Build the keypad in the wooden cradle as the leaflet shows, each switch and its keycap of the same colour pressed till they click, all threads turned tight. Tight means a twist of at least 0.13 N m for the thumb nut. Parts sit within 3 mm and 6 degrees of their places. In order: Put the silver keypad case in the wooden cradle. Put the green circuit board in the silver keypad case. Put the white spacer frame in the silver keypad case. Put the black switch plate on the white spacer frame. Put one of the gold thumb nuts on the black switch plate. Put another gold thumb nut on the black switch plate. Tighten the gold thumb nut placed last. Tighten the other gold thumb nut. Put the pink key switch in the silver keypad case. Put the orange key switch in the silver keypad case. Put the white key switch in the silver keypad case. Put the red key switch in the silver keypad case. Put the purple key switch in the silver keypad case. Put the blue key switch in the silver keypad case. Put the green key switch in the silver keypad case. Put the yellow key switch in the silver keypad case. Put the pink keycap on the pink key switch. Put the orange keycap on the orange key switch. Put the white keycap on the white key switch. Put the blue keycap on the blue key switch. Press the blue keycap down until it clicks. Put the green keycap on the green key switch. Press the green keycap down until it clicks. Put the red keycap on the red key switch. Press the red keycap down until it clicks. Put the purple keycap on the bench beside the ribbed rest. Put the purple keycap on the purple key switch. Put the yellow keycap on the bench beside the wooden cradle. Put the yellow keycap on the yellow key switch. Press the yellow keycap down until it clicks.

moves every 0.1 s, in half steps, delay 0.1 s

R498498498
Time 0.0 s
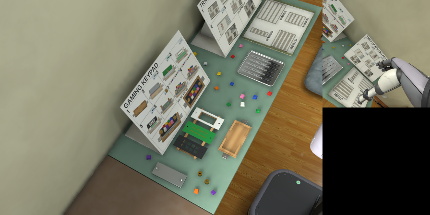C558 R614723520500600500419500558080t513490603i518589604m503590605r489590602e617693438

hold
Ri501500500r500491501
Rm501500500r500464495
Ri502500500m502500500r502446473
Rr502457456
Rr502481461
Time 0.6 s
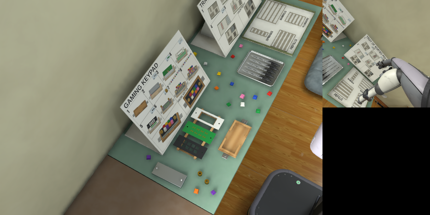C558 R614723520500600500419500558080t513490603i519589604m505590605r490543587e617693438

Rr501497479
hold
Rr500500497
B500500503
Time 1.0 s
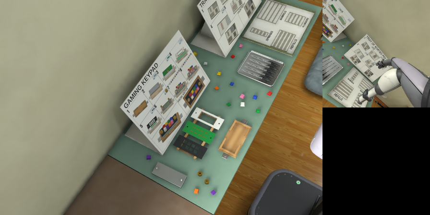C558 R614723520500600500419500558080t513489603i520589604m505590605r492533557e617693438

B500499511
B500498522
B500497532
B500497542
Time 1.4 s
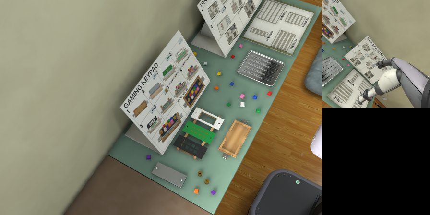C558 R608723519500600500416500554080t513489603i520589604m505590605r492534555e614693438

B499496552
B499495560
B500494567
B500494572
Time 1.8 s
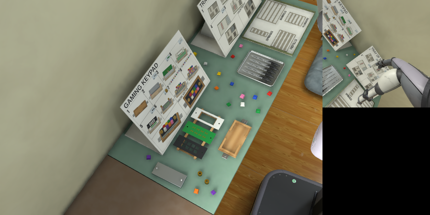C558 R589723516500600500409500542080t513489603i520589604m505590605r492534555e607693436

B500494576
B500494579
B500493580
B499493579
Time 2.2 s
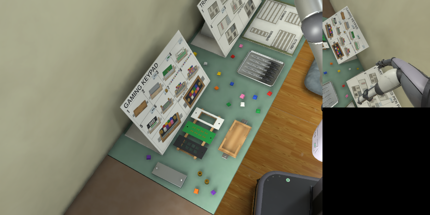C558 R555723502500600500402500518080t513489603i520589604m505590605r492534555e591693429

B499494577
B500494573
B500494568
B500495562
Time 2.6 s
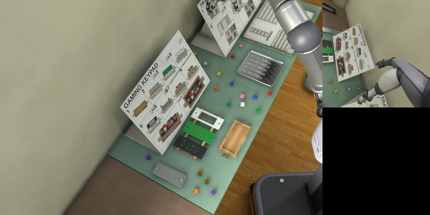C558 R529723483500600500400500495080t513489603i520589604m505590605r492534555e580693420

B500496554
B500497545
B500497535
B500498524
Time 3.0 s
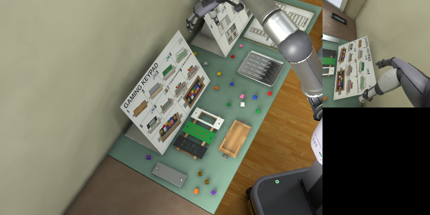C558 R513723467500600500402500480080t513489603i520589604m505590605r492534555e575693414

B500499514
hold
hold
hold
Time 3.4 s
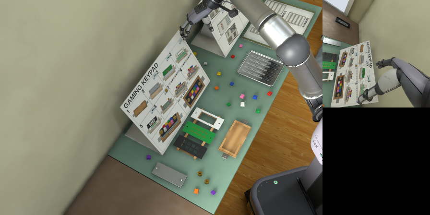C558 R510723463500600500403500477080t513489603i520589604m505590605r492534555e574693412

hold
hold
R496510485t500503501i500495501m500497500
R491524470t500505501i500492501m500495500
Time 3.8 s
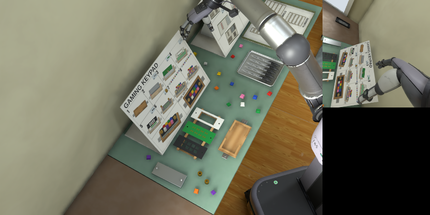C558 R510723463500600500403500477080t513490603i520588605m505589605r492534555e574693412

R483544446500494500500m500495500
R476562429500488500500t500506501m500495500
R472574414500482500500t500502500m500499500e491514446
R469580407500478500500t500512502i500495501m500495501r500500499
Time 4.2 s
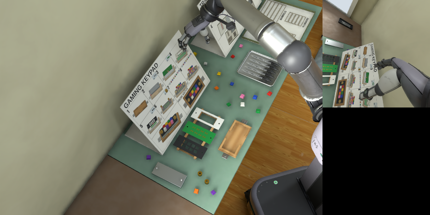C558 R506733452500600500404500471073t513496605i520581605m505583605r492534555e573694404

R468582405500474500500t500502500i500499500m500497500r500500501
R468584405500472500500t500511501i500494501m500494500r500500499
R470584405500472500500t500496499i500502500m500500499r500500501e484522461
R470584405500474500500t500496499m500501500
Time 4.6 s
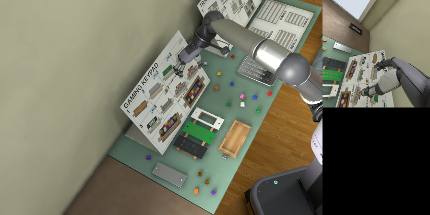C558 R501746438500600500409500458061t513504606i520577606m505579605r492534555e572697398

R468584405500474500500i500504499e486518473
R468584405500472500500e490512490
R470584405500472500500e489506504
R469582407500472502500e485510507
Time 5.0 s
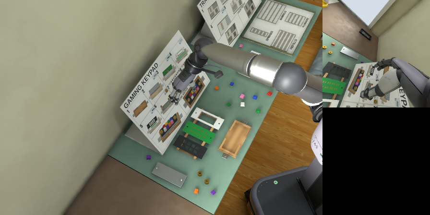C558 R494764419501600500419501441070t513498605i520581605m505581605r492534556e569700393

R470582405500474502500e478512512
R468582405500474502500e470522507
R468582405500474500500e464534498
R468582405500472500500e457546489
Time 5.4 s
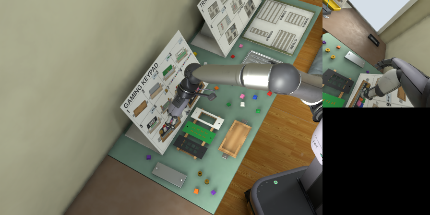C558 R489777405500600500428500431070t513498604i520581605m505581605r492534556e566702394

R470584405500472500500e456554484
R470584405500472502500e454560482
R470584405498474502500
R470582405498474502500
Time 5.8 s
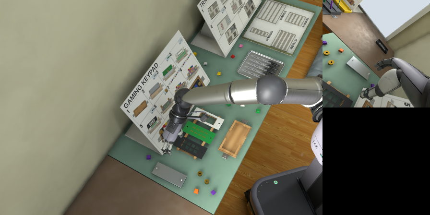C558 R483792389500600501441501419070t513498604i520581605m505581605r492534556e558711392

R470582414500480502500
R474580425500484502500
R483574444
R490566462
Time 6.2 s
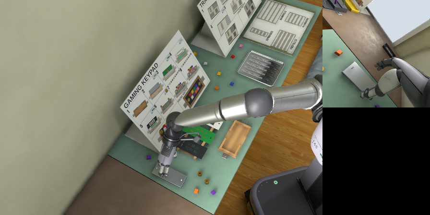C558 R477808373500600500452500412070t513498604i520581605m505581605r492534556e549727389

R495550481e487540494
R499536492
hold
R502508498
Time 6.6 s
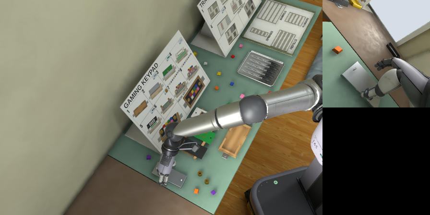C558 R476815370500600500452500412070t513498604i520581605m505581605r492534556e547732389

hold
hold
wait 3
R504496501
R504494499
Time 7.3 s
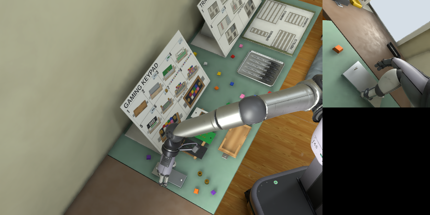C558 R476816370500600500452500412070t513498604i520581605m505581605r492534556e547733389

hold
hold
hold
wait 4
R500514514
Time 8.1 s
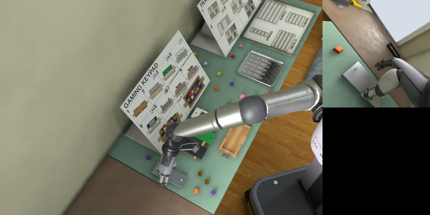C558 R476816370500600500452500412070t513498604i520581605m505581605r492534556e547732388

R496526526500502500500
R496532526
R498526514
R502516502
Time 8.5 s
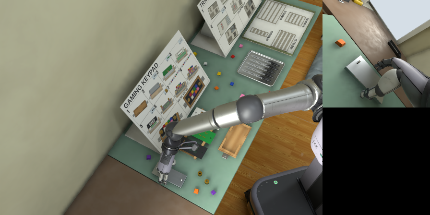C558 R475821374500600500451500413070t513498604i520581605m505581605r492534556e545736391

R502508498
hold
hold
hold
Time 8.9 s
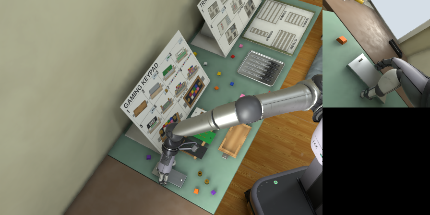C558 R475822374500600500451500413070t513498604i520581605m505581605r492534556e545736391

Rt500504500i500495500m500496500
Rt500512500i500488500m500488500
Rt500512500i500488500
Rt500507500i500494500
Rt500507500m500499499r500500499
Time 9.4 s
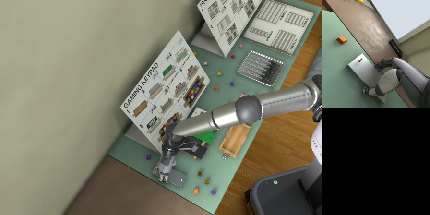C558 R475822374500600500451500413052t513507605i520571605m505571606r492534556e545736391

Rt501523497i499491500m500492498r500500497
Rt503537491i499483498m500484496
Rt503538490i499481498m500482496
Rt504540487i498476495m499478494r500500498
R502498498m499477494r500500498
Rt504540486m499478494r500500498
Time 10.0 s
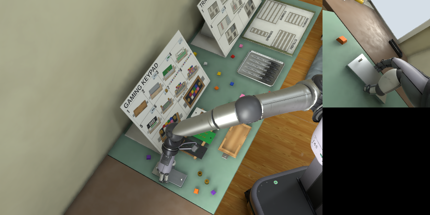C558 R475822374500600500451500413047t513510605i520570605m505570605r492534552e545736391

Rt504539487i499478496m500480494r500500498
Rt503535490i499481497m500482496r500500498
Rt502529493i499484498m500485497r500500498
Rt501522496i499488499m500489498r500501498
R502494498t501518497i499490499m500491498r500501498
R502488498t501517498m500491499
R502474498t501520497i499489499m499490498r500501499
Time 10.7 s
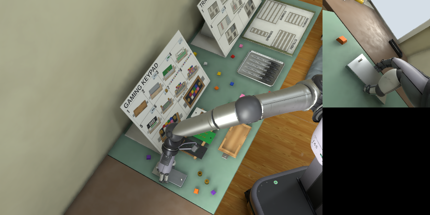C558 R475822374500600500451500413049t513509604i520570605m506570605r492535548e545736391

R502458500t502529494i499485498m499486497
R502436500t503539489i499480497m499481495r500501499
R502420500t504541487i498478496m500480494e518458489
R502416498t504542486i498477496m500478494
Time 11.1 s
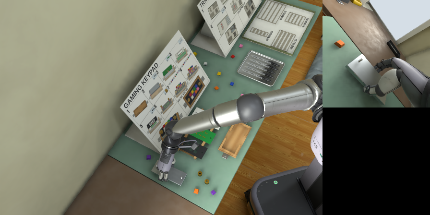C558 R475815374500600500451500413048t513509604i520569605m505569605r491536547e547730390

R502426498m500479494
R502446498t503539488i499479496m499480495
R502462500t503534491i499482497m499483496
Rt502527494i499485498m499486497
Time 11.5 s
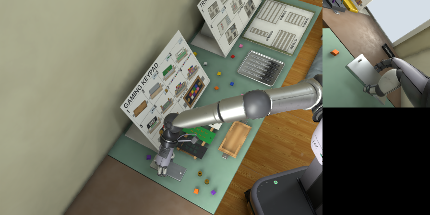C558 R475803374500600500451500413047t513509605i520569605m505569605r491536547e550725389

Rt501521497i499488499m500489498
Rt501517498i499490499m500491499
Rt501516498i499491499m500492499
Rt501518498
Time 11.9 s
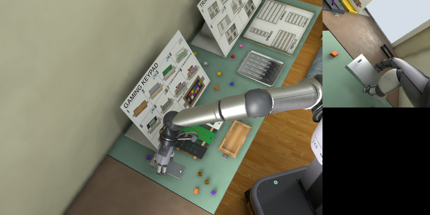C558 R475802374500600500451500413049t513508605i520569606m505569606r491536547e550725389

Rt502528495i499486498m500487497r500500501 B499499500
Rt504541488i498479496m500481494 B495494500
Rt504543485i498478495m499479493 B486485501
Rt504543485i498477495 B475474501
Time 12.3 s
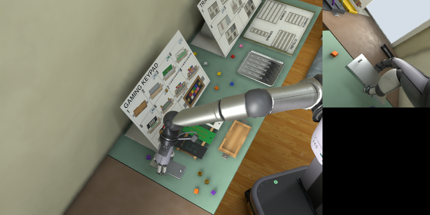C558 R476802375500600500451500413048t513509605i520569605m506569605r491536547e552724393

R507492507t504542486m499479494r500500499 B467464502
Rt504539488i498479496m500481495 B462458502
Rt503533492i499483497m500484496 B460457502
Rt502525495i499487498m500488497 B462459501
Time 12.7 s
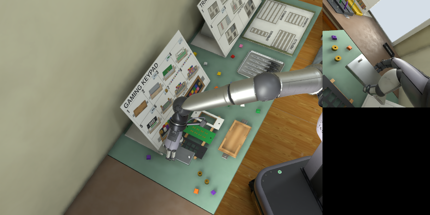C558 R487801394500600500452500412047t513509605i520569605m505569605r491536547e563724412

Rt501519497i499490499m500491498 B466463501
Rt500514498i499492499m500493499 B473470501
Rt500513499i500493500m500494499 B482480501
Rt501520497i500490499m500491498r500500501 B492491501
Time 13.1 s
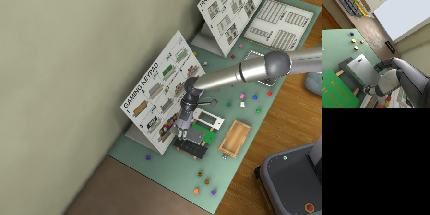C558 R497801412500600500452499412049t513508604i520569605m505569605r491536547e572725428

Rt502531494i499485498m500486497
Rt503543486i498478495m499480494
Rt504544486m499479494
hold
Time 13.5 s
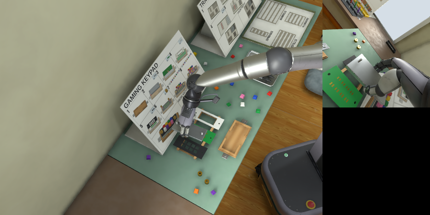C558 R497802411500600500452500412047t513509604i520569605m505569605r491536547e572725428

Rt504542486r500500499
Rt503538489i498481496m500482495
Rt503531493i499484498m500486497
Rt502524496i499488499m500489498
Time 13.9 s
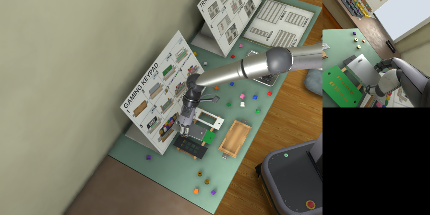C558 R497801412500600500452500412048t513509605i520569605m506569605r491536547e572725428

Rt501518497i499491499m499492498
Rt501515498i499492499m499493498
Rt501516498
Rt501523497i499488499m500489498r500500501
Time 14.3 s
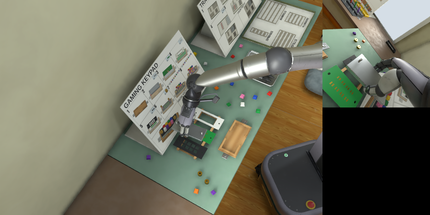C558 R497801412500600500452500412049t513508604i520569605m505570605r491536547e572725428

Rt503535491i499482497m500483496e498496510
Rt504543486i498478495m500479494e495488528
Ri498477495e492482545
Re491480555
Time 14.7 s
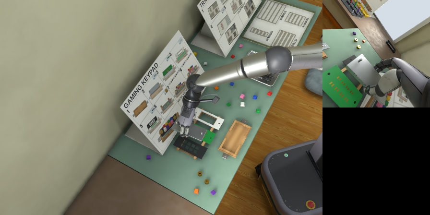C558 R497802412500600500452500412048t513509604i520569605m505569605r491536547e572724430

R502496500t503541487i499479496m499481495r500500499e490484557
Rt503536490i499482497m499483496e490490557
R511496498t502528494i499486498m499487497e496486548
R525496498500504500500t501521497i499489499m500490499
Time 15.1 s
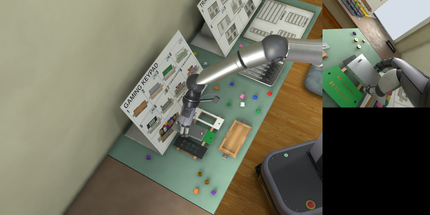C558 R497802412500600500452500412047t513509605i520569605m505569605r491536547e570721439

R539498497500512500500t501517498i499491499m500492499
R545502496500524500500t501514499i499492500m500493499
R547502498500536500500t501516498
R547502498500544500500t502526496i499487499m500488498r500500501
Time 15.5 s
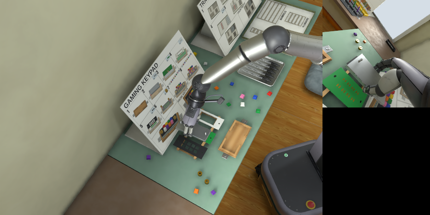C558 R502802412500600500446500416049t513508605i520569605m505569606r491536547e572716444

R549502500500546500500t503538489i499481496m500482495
R551502499500546500500t504543486i499477495m499479494
R549502498500546500500t504543485
R549504498502546498500
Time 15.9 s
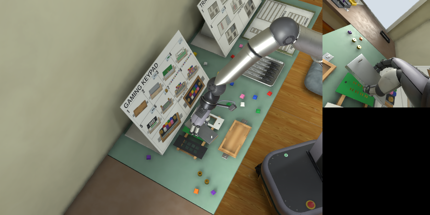C558 R510803412499600500426499433047t513509605i520569605m506569606r491536547e577708445

R549504498502546498500t503540487i498479496m500480494r500500499
R549504498500548498500t502534491i498482497m500484496
R549502498500548500500t501526495i498486498m500487497
R549502500500546500500t501519497i499490499m499491498
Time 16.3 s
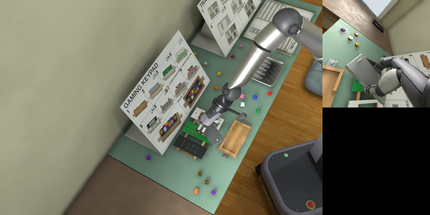C558 R519804411500600500408500461048t513509605i520569605m506569606r491536547e579705454

R549502498502546500500t501515498i499492499m499493498
R549504496502546500500t501512499i500494499m500495499
R549504496500546500500t501517498i499492499m500493498
R549504498500546500500t502527495i499487498m500488497r500500501
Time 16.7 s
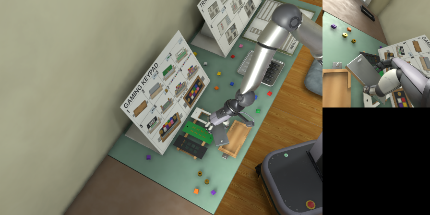C558 R528805411500600500401500488049t513507604i520569605m505570605r491536547e581704453

R547504498500546500500t503540489i498480497m499481495
R547504498502548500500t504544486i498478496m499479494
R547506498500548500500
R547510498500546500500
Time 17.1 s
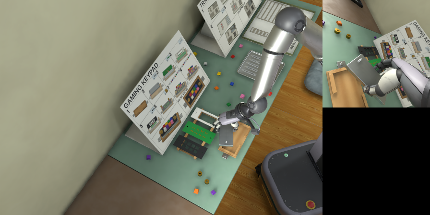C558 R536806411500600500402500517047t513509605i519569605m505569605r491536547e582703447

R543516499500544500500t503540487i499479496m500481495r500500499
R539520499500544500500t502535491i499482497m500484496
R531526499500538500500t502528494i499485498m500487497
R525532498500528498500t501523496i499488499m500489498
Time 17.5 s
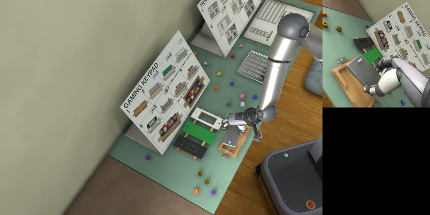C558 R543810411500600500410500544048t513509605i520569605m505569605r491536547e582705440

R516536499502516498500t501518497i500490499m500492498
R511532498t500516498i500491499m500493499
R504524499t501519498i500490499m500491499
Rt502528495i499486498m500487497r500500501
